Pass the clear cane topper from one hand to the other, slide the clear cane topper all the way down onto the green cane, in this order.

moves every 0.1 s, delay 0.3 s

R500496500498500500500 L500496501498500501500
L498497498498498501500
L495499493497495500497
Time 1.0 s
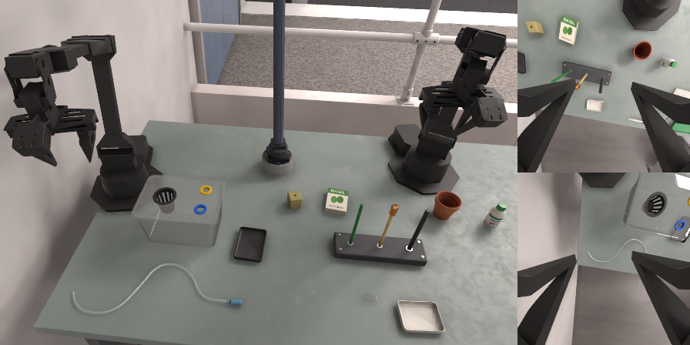C543 R407625393500600501600500509066 L601622414501600501600499508066

L490504487496491500500
L485508480496487499497
L481512475495483499500
L479516470494480498500
L477519467494478498500
L476520466494477498495
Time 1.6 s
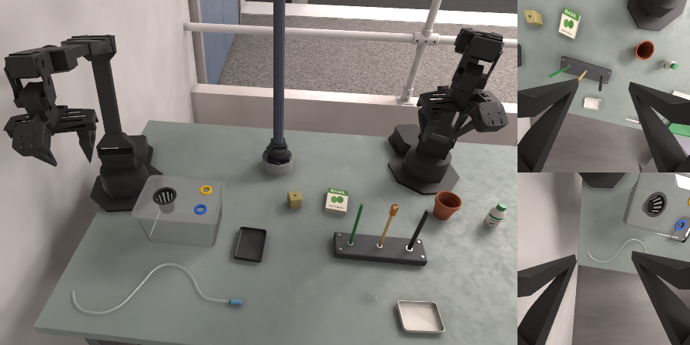C543 R407625393500600501600500509066 L599624411502600500599498517060

L475520466494477498500
L475520466493477498497
L475521466493477498500
L475522466493477499500
L475524466493477499500
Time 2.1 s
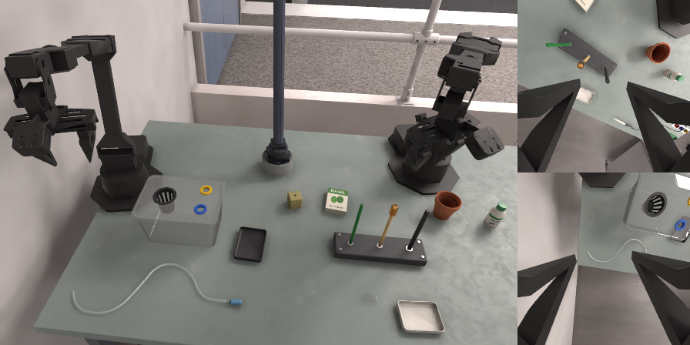C543 R407625393500600501600500509066 L591633399507600497589495546055

L475525465493477499495
L474527464494477498500
L474529463494477498497
L474533463494477498500
L474536464493477498500
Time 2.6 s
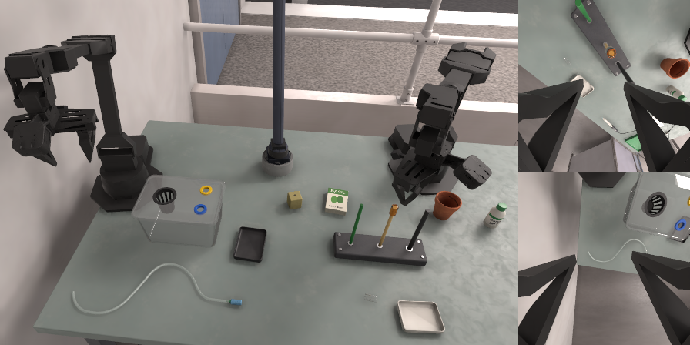C543 R407625393500600501600500509066 L583645386513599494568496573047

L475540464493478499500
L476544465494479499500
L479548466494482499500
L482550468495485499500
L487549474496489500500
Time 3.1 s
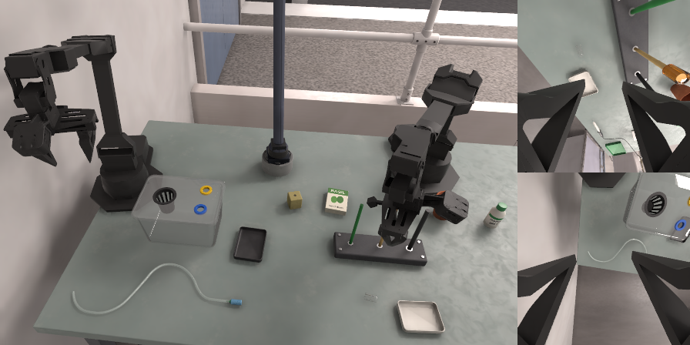C543 R407625393500600501600500509066 L574661373520598494541498591044

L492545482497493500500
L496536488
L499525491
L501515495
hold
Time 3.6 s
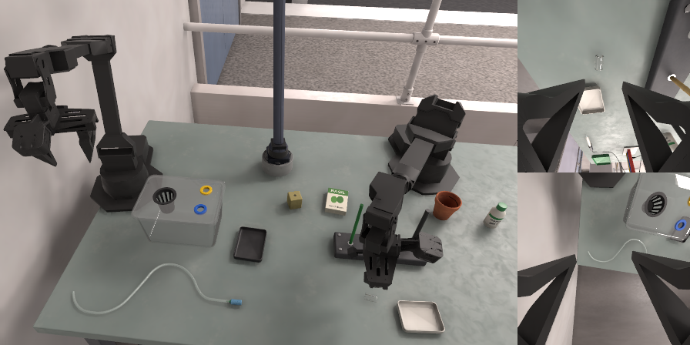C543 R407625393500600501600500509066 L568683363524597495522499598044

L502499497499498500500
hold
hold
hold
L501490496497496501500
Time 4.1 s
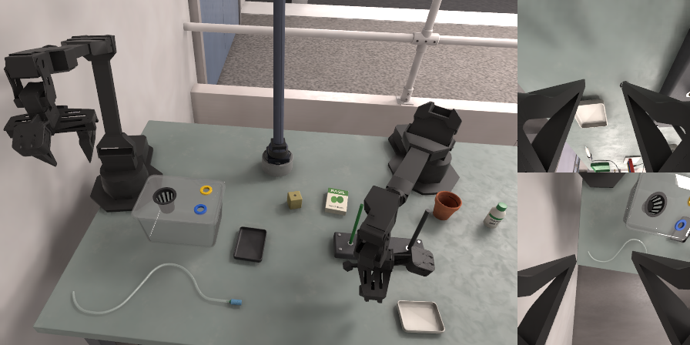C543 R407625393500600501600500509066 L568692361524597494521500598044

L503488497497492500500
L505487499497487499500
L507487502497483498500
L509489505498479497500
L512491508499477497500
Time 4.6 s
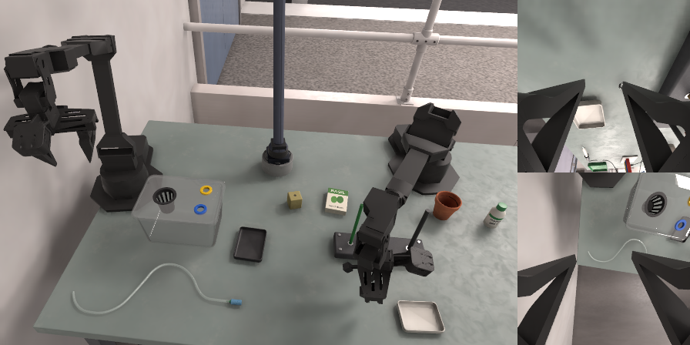C543 R407625393500600501600500509066 L568693362525597496518499598044

L513490508499476497500
L513489508499476497500
L512486507498478497500
L510485506498482498500
L508487504497486499500
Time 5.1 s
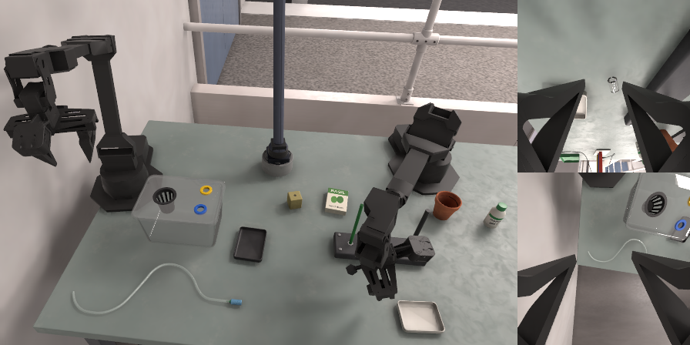C543 R407625393500600501600500509066 L571692365530595503491500600044

L506488503497490501500
L504488501
hold
hold
hold
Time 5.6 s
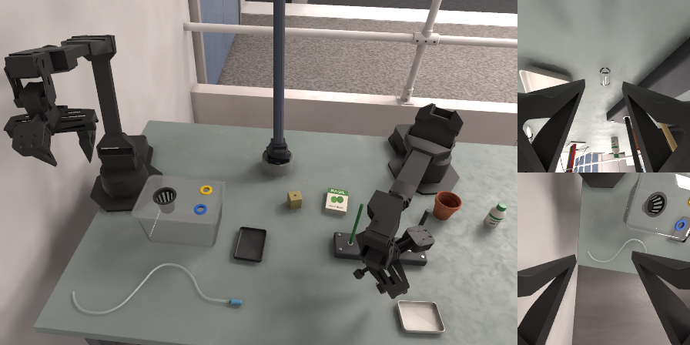C543 R407625393500600501600500509066 L575692369534593511468500595044

L500487496494498502493
L500495497492498502486
L503506498493498501500
L505513498495499501500
L504511499
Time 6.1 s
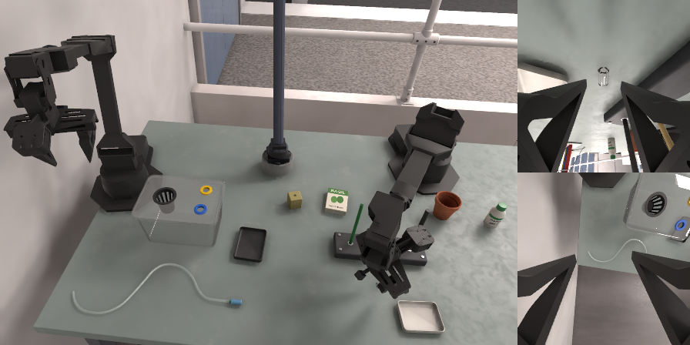C543 R407625393500600501600500509066 L576694369534594511466501594036

L502506498497499501500
hold
L501496497
hold
L501494497498499500470
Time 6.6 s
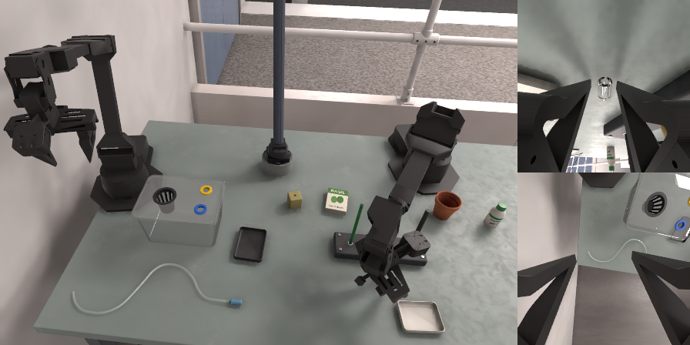C543 R407625393500600501600500509066 L577701370534594509465504594030

L501494497
hold
hold
hold
hold
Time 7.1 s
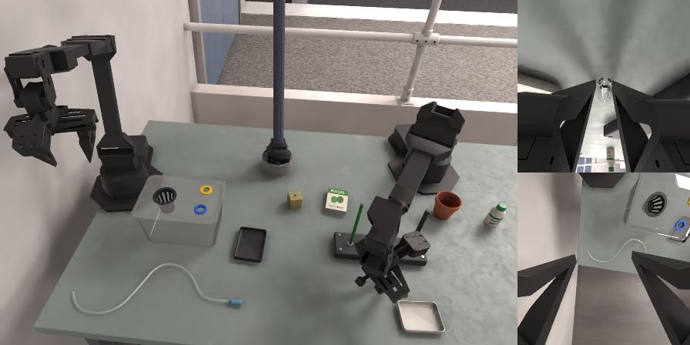C543 R407625393500600501600500509066 L577701370534594508465505593015

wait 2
R507495499498499498500 L498477497497500502500
R514494497497498497500 L495459496496501503500
R524493495496496494500 L492441497
R533492493495495492496 L489424497495502504500
R540491493494494491500 L486415501494505503500
R545491493494493490500 L484411505492510500500
R548492494494492489500 L482415506489515498500
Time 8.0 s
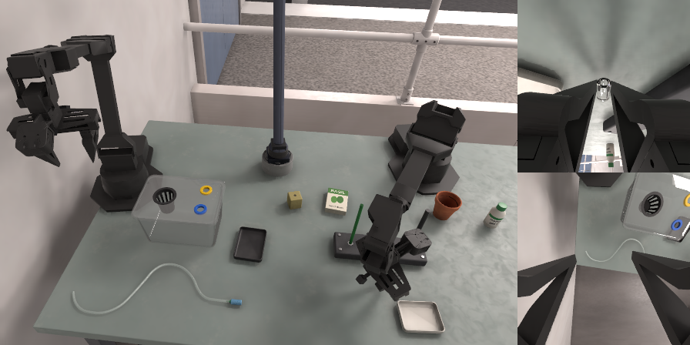C543 R410625393502600501599498510066 L578697370535593509465504593015

R549492494494492488497 L481422507487520496500
R550492495494492488500 L482434507487522495500
R550491495494493488500 L485443507487523494500
R550491496494493488500 L488448506487523494500
R549491496493493488497 L489451505487523494500
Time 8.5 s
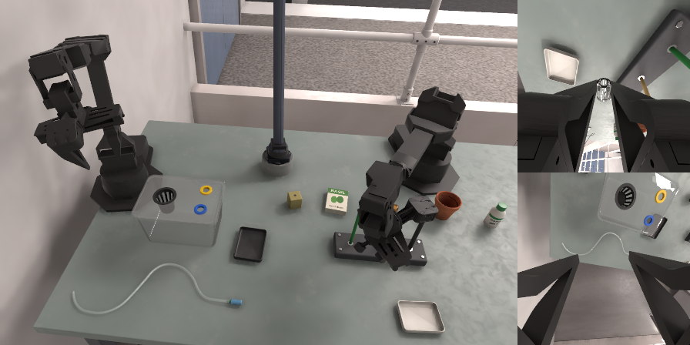C543 R426624391514599497597486519059 L573673372538592499477510597015

R550491495493492488500 L490455505487523494500
R550490494494492488500 L489458506487523494500
R551490494494492488500 L489460506486524494500
R551489495494493488497 L489462506486524494500
R551489496494493488500 L489463506487524494500
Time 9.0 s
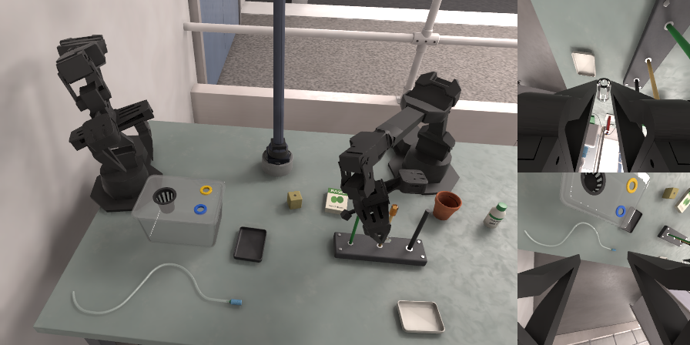C543 R444624389529596494592474529056 L568659374544586475510523597015

R552488497494492488500 L489464506487524494500
R551488497494492488500 L490465505487524494500
R551488497494492487497 L490466505487524494500
R551488497494492487500 L490467506487524494500
R550487497494492487500 L490467506487523494500
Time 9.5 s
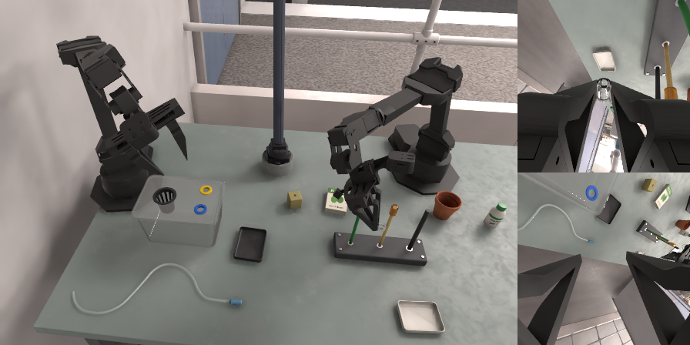C543 R463623387542590492584464539053 L563651376542576450543532585015

R550487496494492487500 L489468506487524495500
R549488496494492487496 L489469506487524494500
R549488496494493487500 L489470506487524494500
R548488496494493488500 L489470507487524494500
R548487497494493488500 L489471507488524494500
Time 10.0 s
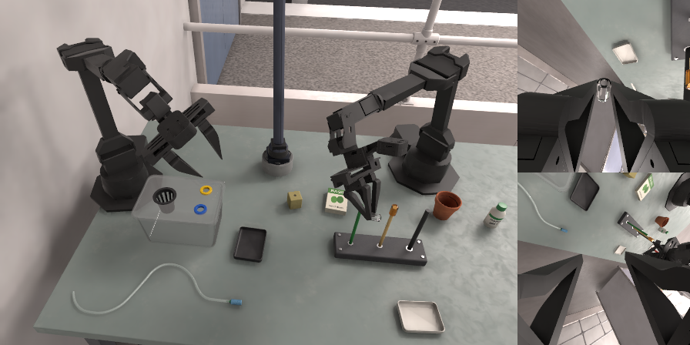C543 R481621386555583493574455549050 L559644377530564429570536562015

R548486497494492488497 L489471507488524494500
R549486497494492487500 L489472507488524494500
R550486497494493487500 L489473507487524494500
R550486498494493487500 L489473507487524494500
R549486499494493487500 L490474506487524494500
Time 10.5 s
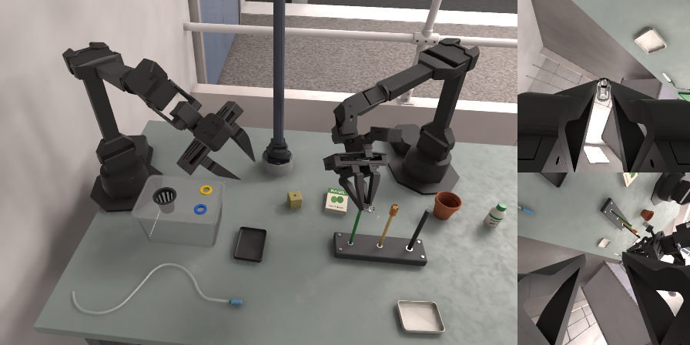C543 R499621384566575494563448558043 L554639379512551415589533532015

R549485500494493487500 L490474506488524494500
R548486500495493488500 L490475506488523494500
R547487500495494488500 L492476506488522494500
R546488500495494489500 L493477506488521494500
R541489500496495490500 L494478506489519495500
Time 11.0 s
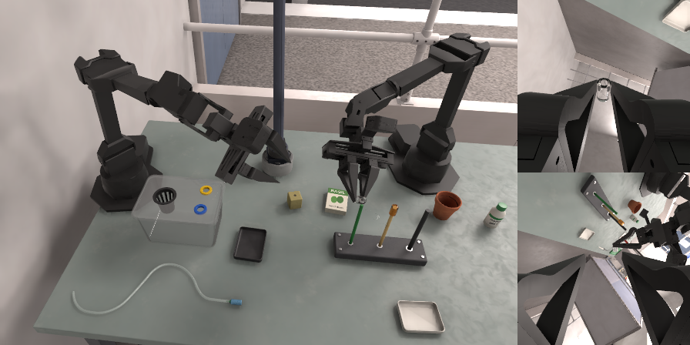C543 R517621383576565497550444566043 L549634381488539409597524498015

R535490501496496492500 L495480505491517496500
R526490502497497493500 L497481504492513497500
R518489503 L500482502494509498500
R511488504 L502483501495505500500
hold
